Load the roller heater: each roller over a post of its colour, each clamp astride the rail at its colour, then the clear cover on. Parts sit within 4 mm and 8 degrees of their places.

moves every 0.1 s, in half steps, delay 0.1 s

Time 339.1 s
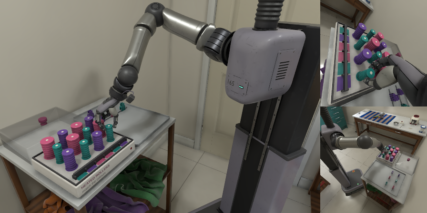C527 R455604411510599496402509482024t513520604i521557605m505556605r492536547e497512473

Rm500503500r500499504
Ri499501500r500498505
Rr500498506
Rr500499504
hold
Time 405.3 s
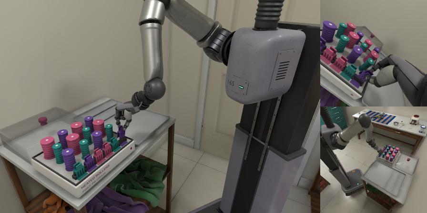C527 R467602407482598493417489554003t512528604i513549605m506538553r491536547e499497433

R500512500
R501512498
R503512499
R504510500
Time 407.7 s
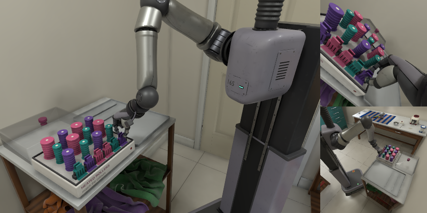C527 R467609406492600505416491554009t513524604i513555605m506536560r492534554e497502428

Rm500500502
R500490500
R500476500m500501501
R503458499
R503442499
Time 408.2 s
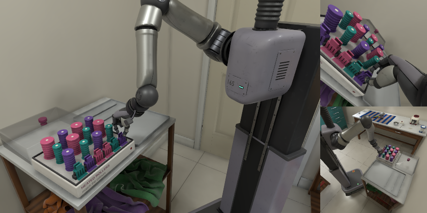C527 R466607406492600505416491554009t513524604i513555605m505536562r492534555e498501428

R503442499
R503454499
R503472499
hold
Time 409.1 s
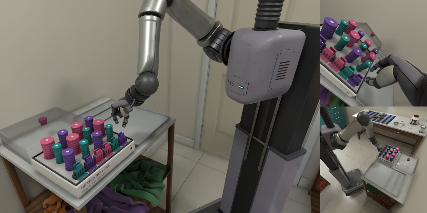C527 R467598406492600505416491554009t513524604i513555605m505536562r492534555e501494432

B523518500
B535526500
B543532500
B547535500
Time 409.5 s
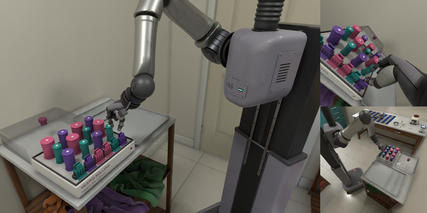C527 R463597397492600504416491554009t513524604i513555605m505536562r492534555e497494422

B547535500
B544533500
B537528500
R504496502 B526520500
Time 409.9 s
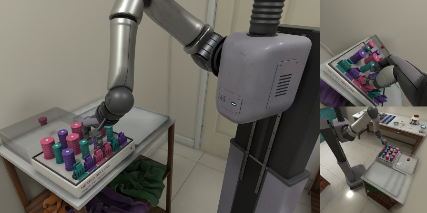C527 R450598374493600505416491554009t513524604i513555605m505536562r492534555e485494401

B514511500
hold
hold
hold
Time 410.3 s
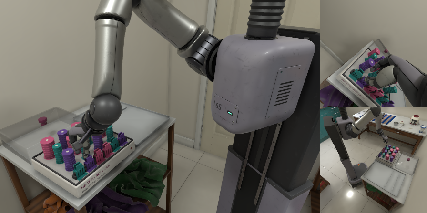C527 R446597366492600505416491554009t513524604i513555605m505536562r492534555e481494392

hold
hold
hold
hold
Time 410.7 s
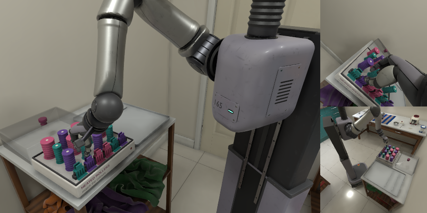C527 R446597366492600505416491554009t513524604i513555605m505536562r492534555e481494393

hold
Rt500499500i500502500m500500501
Rt500492502i500510502m500500508
Rt500480502i502522502m499512530
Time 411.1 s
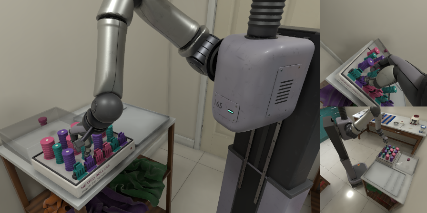C527 R446597367492600505416491554010t513523604i513555605m505536562r492534555e481494393

Rt500474500i503525500m498531540
Rt500473497i505522497m500546533
Ri505514497m501539516
Rm502527503
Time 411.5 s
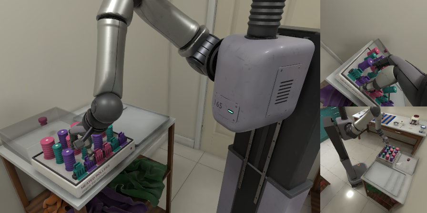C527 R446597366492600505416491554059t512499606i516580607m504562602r492534555e481494393

Rm501513500
Ri501503499
hold
R499492502t500508501i501491500m500491499
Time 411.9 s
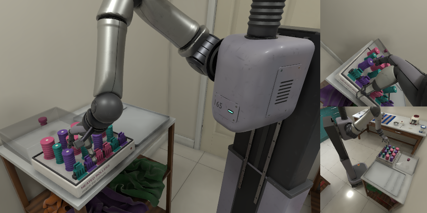C527 R446597366492600505416491554080t512489603i519588605m505589606r492534555e481494393

R494480508t500512502i500488501m500489500
R475470525500502500500t500515501i500488500m500489500
R449464552498504499500t500512500i500489500m500488500
R425466576497506496500t500510500i500489500m500488500
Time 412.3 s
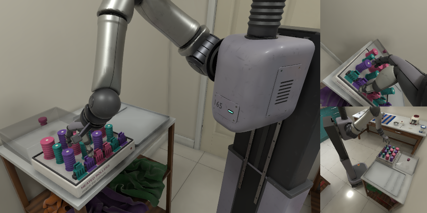C527 R444594369492600505417491555062t513502605i520576605m505578606r492534555e482493395

R410474592497506496500t500503500i500499500m500495500
R402484602497506496500t500506500i500497500m500498500
R400492605499508497500t500503500i500497500m500497500
R399498604499508497500t500503500m500495500
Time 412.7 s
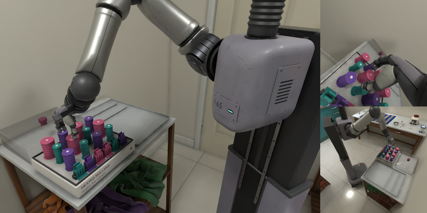C527 R430591383495600503418494557047t513509605i520570606m505570605r492534555e482492407

R399502604498508499500i500499500m500499500
R398504606496508498500t500506499i500498499m500497499r500500499
R399506607t500502500i500499500m500499500r500500501
R399508607497506496500t500503500i500497500m500497500r501500500
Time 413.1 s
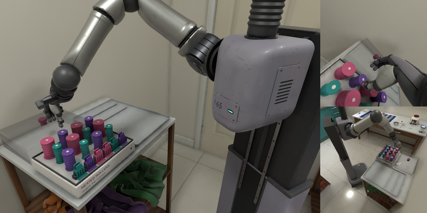C527 R413591400497600502421496561040t513513604i520566605m505566605r492534555e480497416

R400512605499506497500t500499500i500500501m500499500r500500501
R400518603499508497500
R400524601498508499500i500501500m500501500
R411530593498506499500
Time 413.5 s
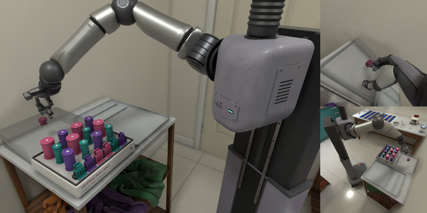C527 R396594417499600501423499564039t513513604i520565606m505564605r492534556e475506422

R429536578498506499500
R451536553
R473528529
R489518512
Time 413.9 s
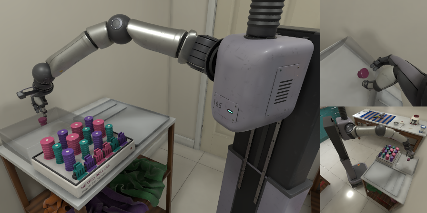C527 R385600429501600500425501567039t513513604i520565606m505565605r492534556e471521423

hold
hold
R501498498
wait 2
R501510498
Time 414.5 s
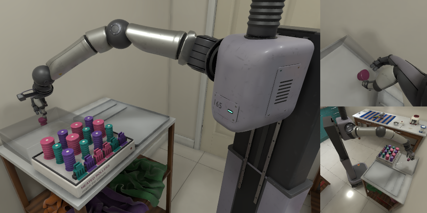C527 R384602430500600500425500567039t513513604i520565606m505565605r492534556e470524422

R498522499
R498530499
R499530497t500504500i500495500m500496500
R501522498t500505500m500495500
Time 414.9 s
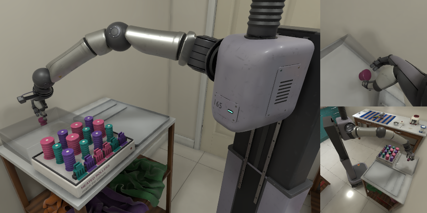C527 R383604430500600500425500567039t513513604i520565606m505565605r492534556e469527421

R503514499i500495500m500495500
R503504499501500503500t500504500i500494500m500495500
Rt500504500i500494500m500495500
Rt500499500i500494500m500495500
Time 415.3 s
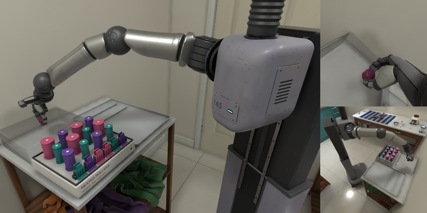C527 R383608429500600500425500567029t513517604i520559606m505560605r492534556e468529421

R503498499500500500500t500500499i500498500m500499500
Rt501509498i499495498m500497498r500500499
R503498499t501518496i499493497m500494497r500500497
Rt502523494i499490497m500491497
hold
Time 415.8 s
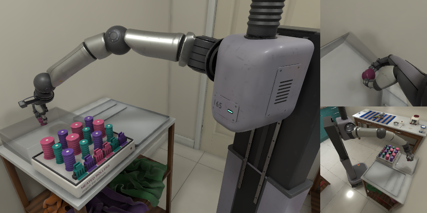C527 R383608429500600500425500567025t513518604i520556605m505557605r492534555e468529421

R502490501i499489497m500491497r500500498
R503476499r500500498
R504446497r500500498
R506410497
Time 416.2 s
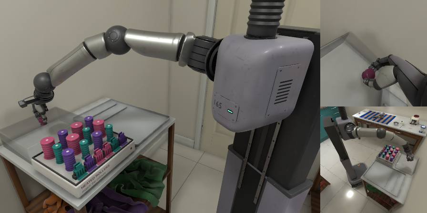C527 R383607430500600500425500567024t513520604i521556605m506557605r492534552e469528421

R513378493r500500498
R520362488
R534366479
R551386468501500498500r500501498e542412523
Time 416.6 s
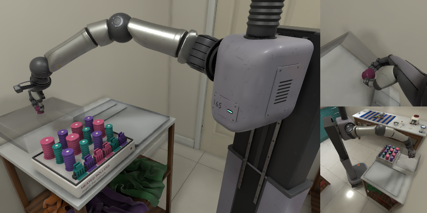C527 R384591429499600500425500567024t513520604i521556605m506557605r492534550e472518425

R574410456
R595434442502500496500
R611450432500500496500
R621460427500500496500t503521494r500501499
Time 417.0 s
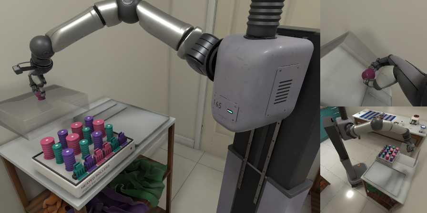C527 R394576423500600500425500566024t513520604i521556605m506557605r492535548e479504429

R622462425500500496500
R623464423501500494500
R622464425
R622466425501502494500
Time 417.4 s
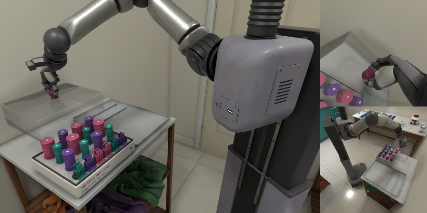C527 R412570411502600501425501566024t513520604i521556605m506557605r492536547e488493431

R612484431
R595510442
R567550459
R538588475501500498500
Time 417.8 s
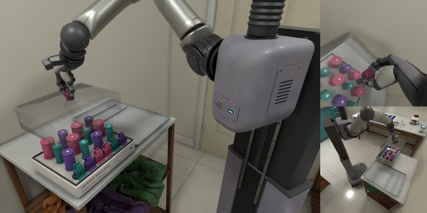C527 R430567400504600501426502567024t513520604i521556605m506557605r492536547e495486430

R518608487
R508604493
R505580496
R504550497
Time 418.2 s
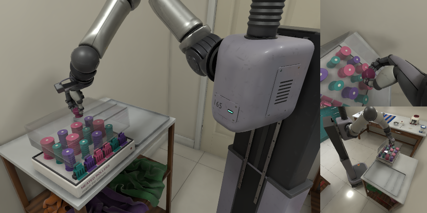C527 R435582397505600502426503567024t513520604i521556605m506557605r492536547e489489425

R504524497
hold
hold
R503498499
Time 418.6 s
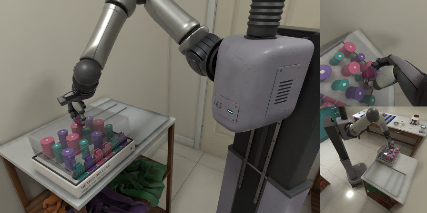C527 R435589397505600501426503567024t513520604i521556605m506557605r492536547e486492423

hold
hold
R503496499500500496500
R502496496501498494500
R502502496
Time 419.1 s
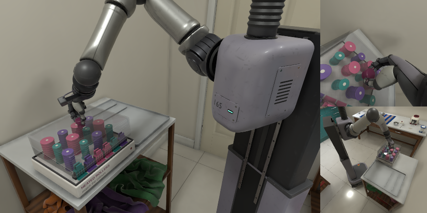C527 R435589397506600501426504567024t513520604i521556605m506557605r492536547e485492423

R502508496
R503512499
R503512499
R501508498
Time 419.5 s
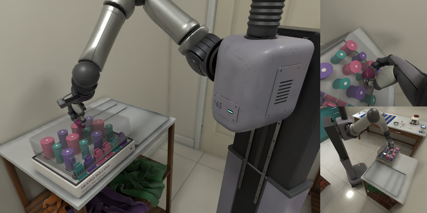C527 R435591397508600502425505566024t513520604i521556605m506557605r492536547e485493422

R496504498
R493500496
R491500495499500502500
R497502496500500504500
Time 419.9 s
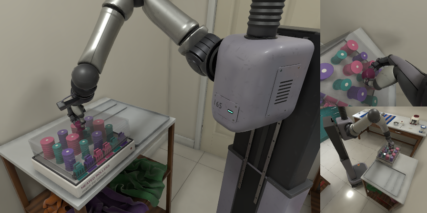C527 R434592397508600502425505566024t513520604i521556605m506557605r492536547e484493421

R504506497499500506500
R507508499498500508500
R509508500498500508500
R509506500499500506500
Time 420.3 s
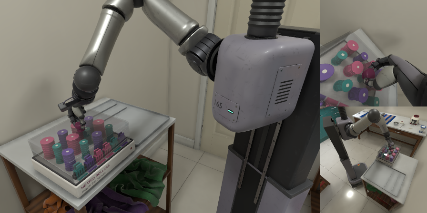C527 R435593397505600501425503566024t513520604i521556605m506557605r492536547e483494421

R512504499500500504500
hold
hold
hold
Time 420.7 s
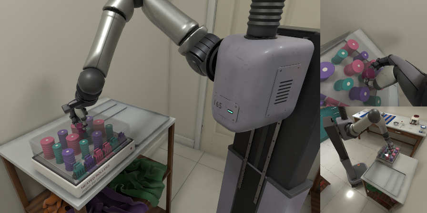C527 R436595397502600501425501566024t513520604i521556605m506557605r492536547e483494421

hold
R503498499
hold
R503500499t501511498i499494499m499495499
Rt500499500i500499500m500499500
Rt500499500i500502500m500502500
Rt500498500i500503500m500503500
Rt500497500i500504500m500504500
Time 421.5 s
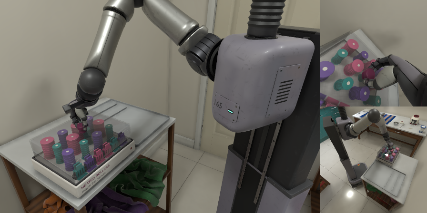C527 R436595397502600501425501566027t513517605i521557606m506557605r492536547e483494421

Rt500495500i500507500m500506500r500499502
Rt500496500r500499504
Rt500498500i499504500r500498505
Ri499501500r500499505
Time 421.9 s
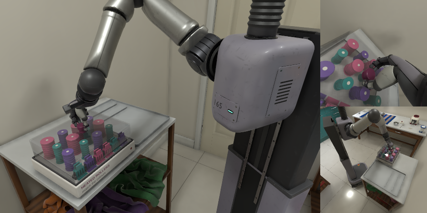C527 R436595397502600501425501566037t513514605i521564606m506563605r492535549e483494421

Rt500501500r500499504
R501490498r500500503
R501478498r500500502
R501472498e511494517
